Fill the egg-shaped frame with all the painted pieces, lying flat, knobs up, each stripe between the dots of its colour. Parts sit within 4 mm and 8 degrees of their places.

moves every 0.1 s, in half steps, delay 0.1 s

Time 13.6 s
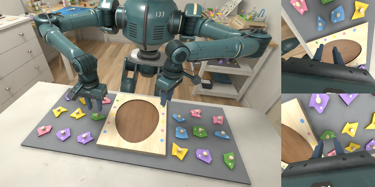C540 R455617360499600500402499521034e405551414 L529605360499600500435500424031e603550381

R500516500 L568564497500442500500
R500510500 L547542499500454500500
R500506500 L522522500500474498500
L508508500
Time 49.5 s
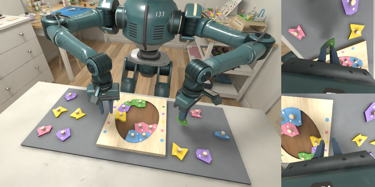C540 R468613353499600499401499487024e414550407 L546615348500600500428500431012e609553385

R414504522502516500500 L406500586500454500500
R414512524500516500500 L409502582502454500500e433498469
R416520523500514500500 L423506571502458500500
R420528523500514500500 L445514553500464500500
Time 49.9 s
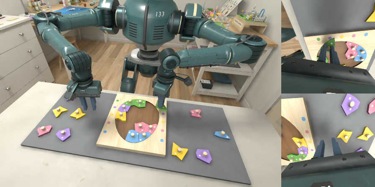C540 R448614358500600500400500500024e402550417 L523615368500600500457500410012e597553378

R433530520502514500500 L468524530500476500500
R450526515502512500500 L486534511
R470516506500508500500 L498532502
L502518498500498502500
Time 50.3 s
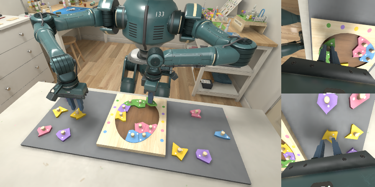C540 R435619362500600500400500509024e394553425 L515618376501600500473500404012e589556376

hold
R502500500 L500500500500500500500
hold
hold
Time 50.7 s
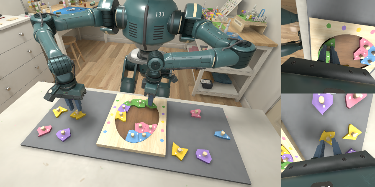C540 R432621363500600500401500511024e394553426 L515622376500600500474500403012e590557376

R500506500 L500500498
R500514500 L500504498
R500522500 L500510498
R500522500 L500514500
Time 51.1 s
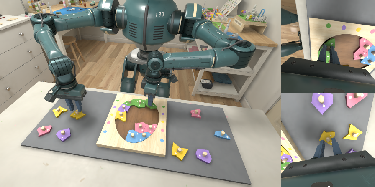C540 R432622363500600500401500511024e394554426 L515622376500600500474500403012e590557376

R500520500 L499512504500498500500
R500516500 L501508506500494500500
L501506506
R500502500
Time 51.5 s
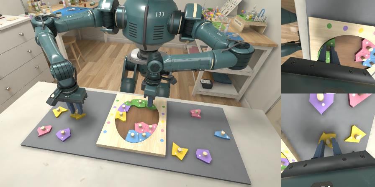C540 R432626363500600500401500511024e394556425 L515624376500600500476500403012e589558376

hold
hold
R500500500500502500476 L500502500500500500512
hold
hold
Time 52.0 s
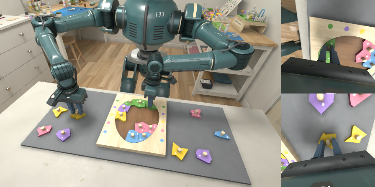C540 R432627363500600500401500511024e394556425 L515625376500600500477500403012e589559376

hold
hold
hold
R500484500 L500486500
R502458498500498500500 L502466500500502500500
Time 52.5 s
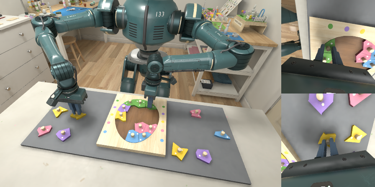C540 R432627363500600500401500512012e394556425 L515625376500600500477500403024e589559376

R519442498500494500500e503470493 L516452493500508500500
R550444495500486500500 L538454481500516500500
R583458492500480500500 L561466467500524500500
R611476487500478500500 L584482457500530500500
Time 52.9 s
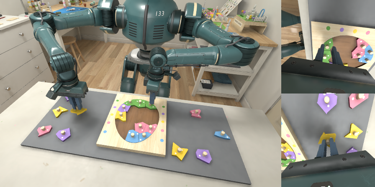C540 R437617362500600500400500507012e395551424 L519617375500600500471500404024e593554377

R629492486500476500500 L595494451500532500500
R635498485500476500500 L600498448500530500500
R635500485500476500500e588496435 L600500446500530500500
R635500485500476500500 L600500446500532500500e566498547
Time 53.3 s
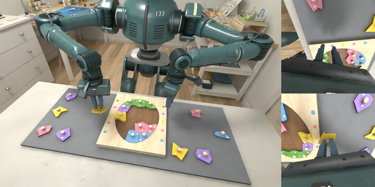C540 R462614360499600500400499490012e408551411 L538614365500600500451500413024e610553385

R637500486500476500500 L602500446500532500500e554496545
R637498486498476500500 L602498446500532500500e547494542
R633502485498476498500 L602506448500532498500e539500538
R629502486498476498500 L600512448498532500500e532502533
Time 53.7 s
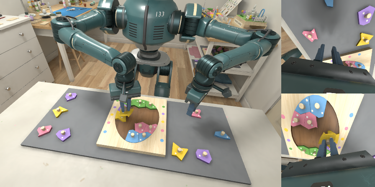C540 R490614357499600500404499473012e430550399 L559614354499600500433500426024e622552395

R608506488500478498500 L598520448498532500500e523504527
R581512491500482500500 L595528449498532500500
R546522495498488500500 L581530459498530498500
R519534498498494500500 L559526471500524498500
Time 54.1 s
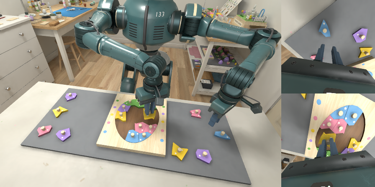C540 R513615354499600500409500459012e451552395 L579618344499600500418499443024e627553401

R502532500 L534516482500516500500
R498516500 L514508490
L503500496498502500500
L498498500
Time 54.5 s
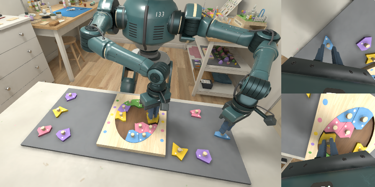C540 R516620354499600500410499456012e454555395 L588622339500600500412500453024e628555402

hold
R500502500 L500504500
R500504498 L500510500
R500508498500502500500 L498518500
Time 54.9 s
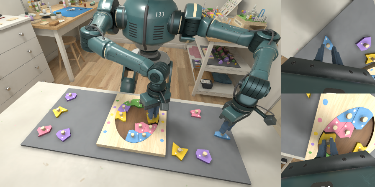C540 R516620354500600499410499456012e454555395 L588622339500600500412500453024e628555402

R500512500 L498522500
R500514500 L500522500
R503512496 L500518500
R503506494 L500512500
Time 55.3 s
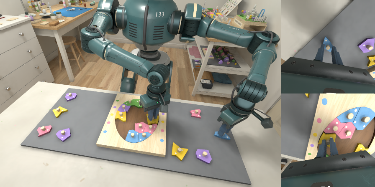C540 R516623354500600500410499457012e454556395 L588626339500600500412500453024e628556401

R503504496
hold
hold
R502502500
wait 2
R502502500500500500512 L500500500500500500476
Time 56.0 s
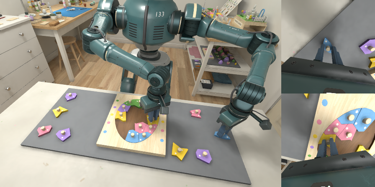C540 R516624353499600499410499457012e455557395 L588627339500600500412500453024e628556401

hold
hold
hold
hold
